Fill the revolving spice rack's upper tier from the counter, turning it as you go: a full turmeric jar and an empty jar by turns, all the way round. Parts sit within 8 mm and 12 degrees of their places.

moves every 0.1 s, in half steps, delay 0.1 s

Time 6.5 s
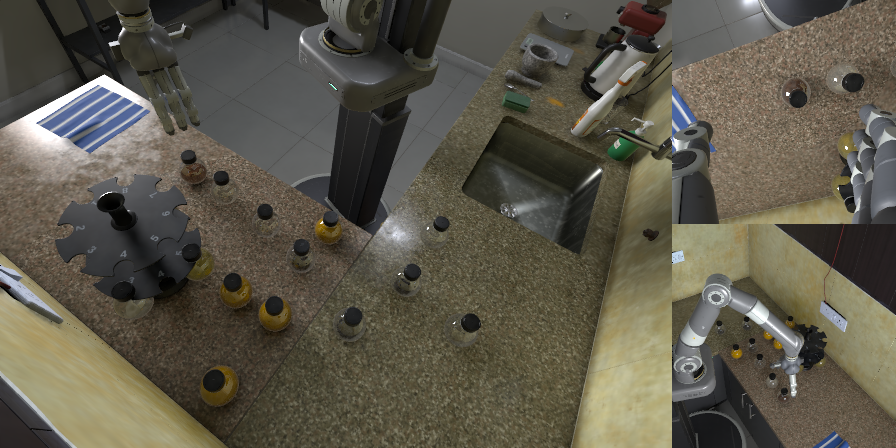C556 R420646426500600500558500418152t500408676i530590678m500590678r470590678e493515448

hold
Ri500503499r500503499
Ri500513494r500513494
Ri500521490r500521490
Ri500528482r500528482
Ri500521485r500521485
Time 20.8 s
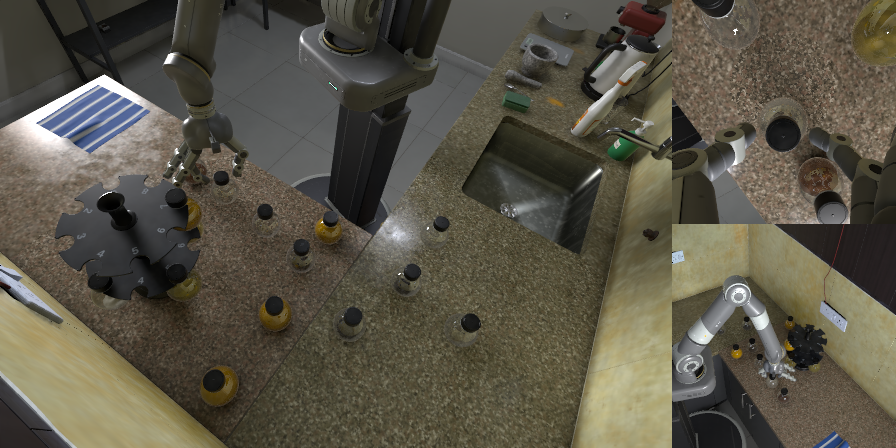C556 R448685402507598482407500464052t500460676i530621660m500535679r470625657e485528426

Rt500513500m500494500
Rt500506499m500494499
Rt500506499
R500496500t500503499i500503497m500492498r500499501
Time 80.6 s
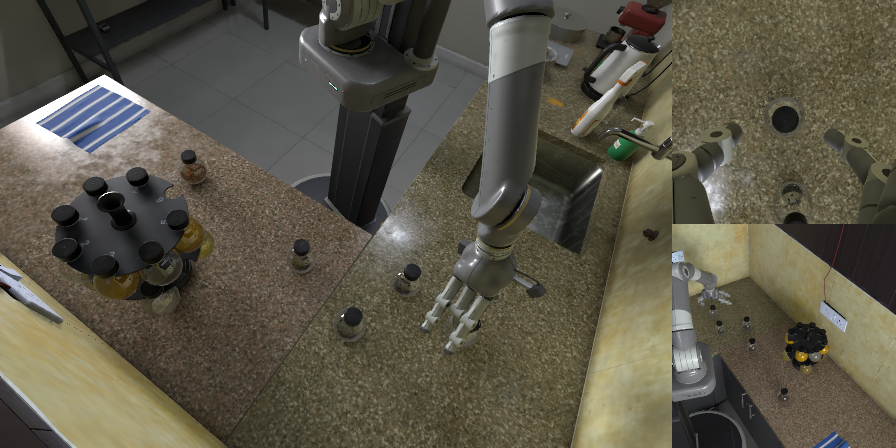C556 R598674311520594473419500442092t500441676i530624657m500556678r470624658e574547407

hold
R502520495t500508500m500492500
R503542488t500512500m500488500
R505548487t500512500m500488500
R506540489t500512500m500488500
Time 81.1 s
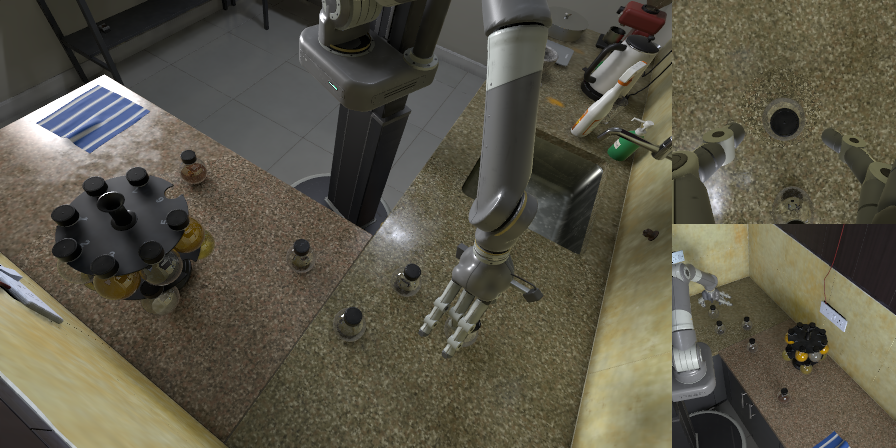C556 R598678309520594473419500442082t500446676i530624657m500551678r470624658e574551404

R506526493t500511500m500488500
R503516497t500511500m500488500
R501508497t500512500m500488500
R500502500t500512500m500488500
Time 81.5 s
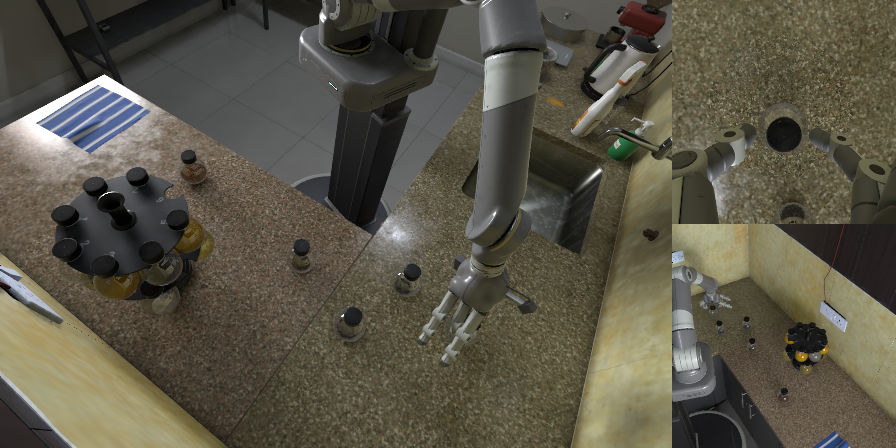C556 R599685307520594473419500442055t500459676i530624657m500537678r470624658e575556401

Rt500511500m500495500
Rt500505500m500495500
Rt500501500m500496499
R500496500t500505498i500496504m500486496r500498502
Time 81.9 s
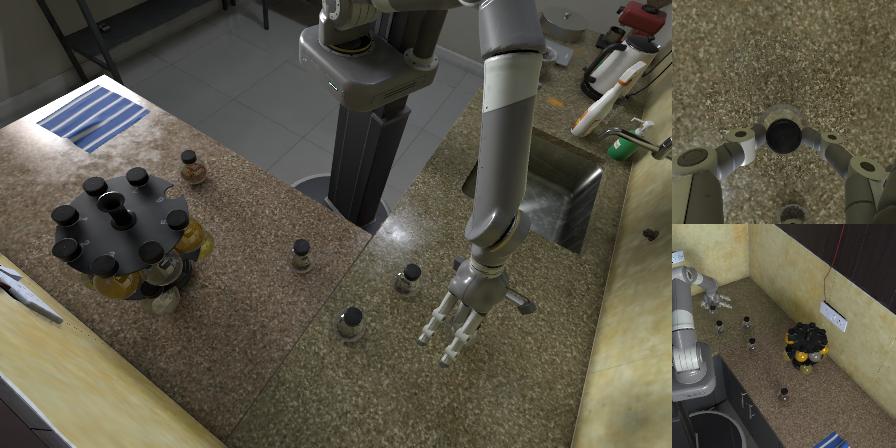C556 R599685307520594473419500442036t500469676i530624657m500529679r470624658e575556401

R498480501t500511496i500493506m500478492r500494505
R490462502500502500500t500514496i500493506m500477492r500490508
R467454508499512498500t500515495i500492506r500491507
R439454516500520500500i500492506r500492506
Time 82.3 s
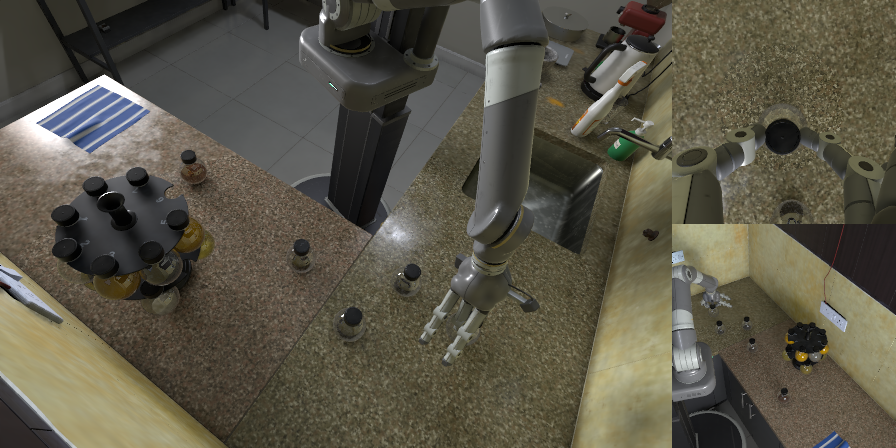C556 R598681307519594472418500442033t500469676i530619662m500526678r470619662e574553403

R415456521500528500500i500492506r500492505
R400458527500532500500t500514496i500492505r500492505
R393462530500534500500i500492505r500492505e484454533
R394464532501536502500i500493504r500492505e489460534
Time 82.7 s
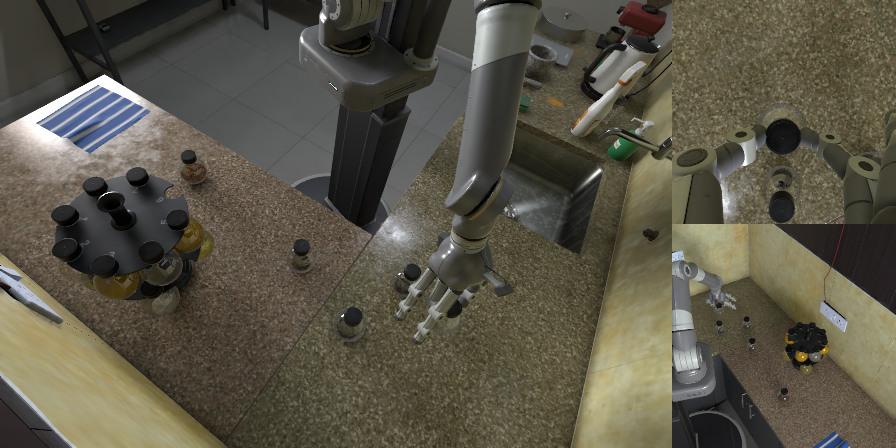C556 R578670313513594468407500463033t500470675i530608670m500526678r470608670e568539411

R396466538503536501500i500493504r500492505e486462533
R395468540503534501500
R394468543501534502500i500495503
R397470544501534502500
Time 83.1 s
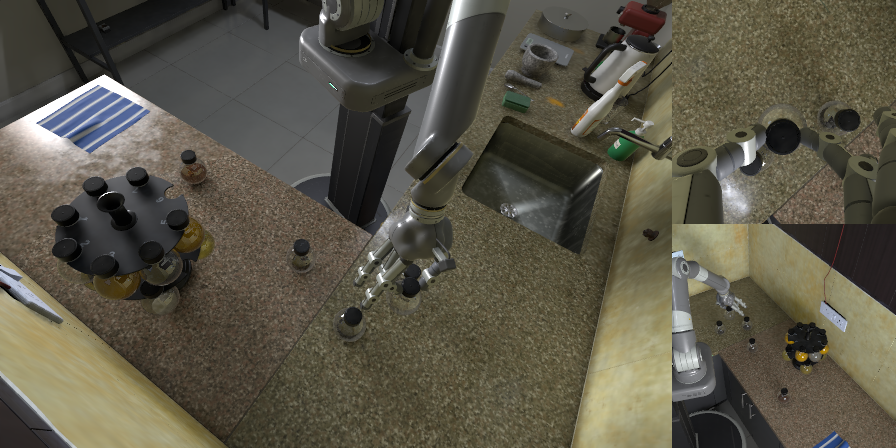C556 R554663321504594466401501489033t500470675i530601674m500526678r470600675e564530418

R398472546501534502500
R397474548501534502500
R398476550501534502500
R398476550501532502500
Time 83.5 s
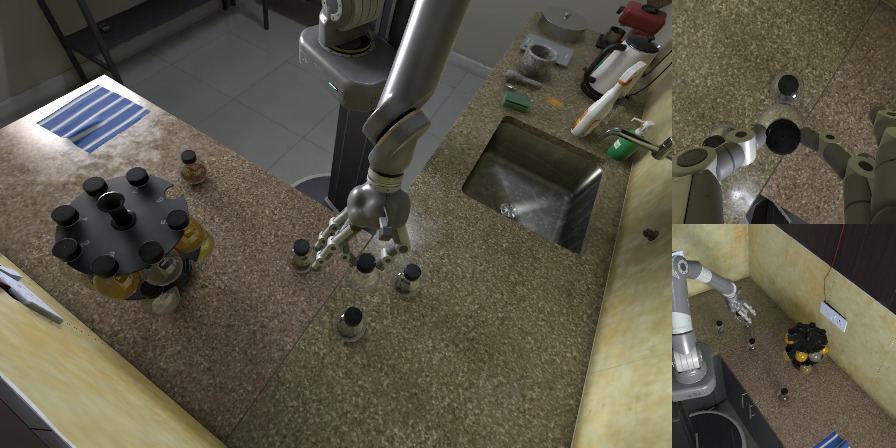C556 R531656332495594466401500516033t500470675i530599675m500526678r470599675e559524424

R398478550503532501500
R396482551502534499500e492490512
R396482551501536502500e495494509
R398484550501534502500e493496503
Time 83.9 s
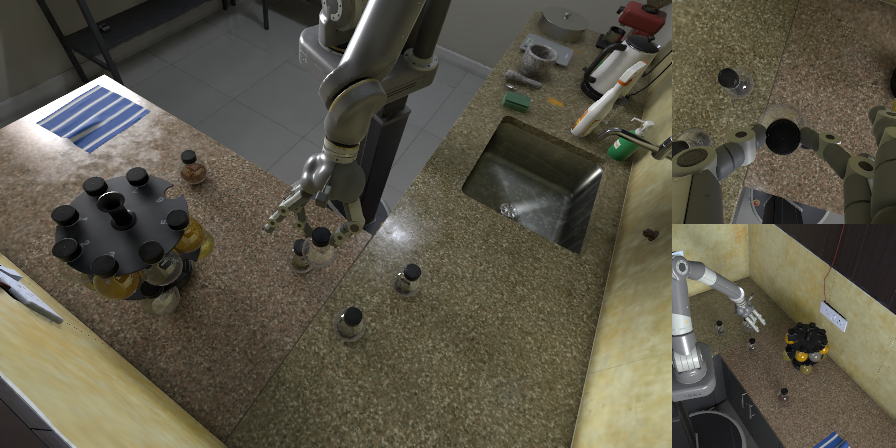C556 R507652343487594469409501541033t500470675i530599675m500526678r470599675e556521428

R399486549501534502500e492498497
R397488548501536502500
R396488547501536502500
R396488547501534502500
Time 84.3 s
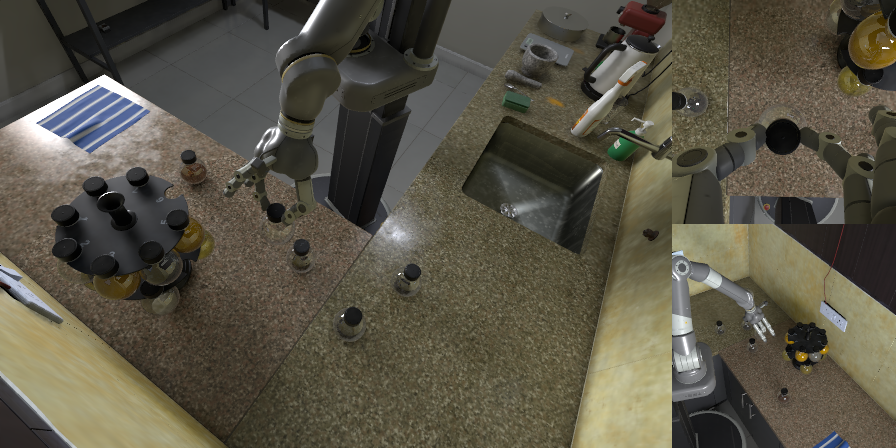C556 R484649354479594473423501564033t500470675i530599675m500526678r470599675e552520426

R396490547501534502500
R395492545501536502500
R398494541500534500500
R406494535500530500500
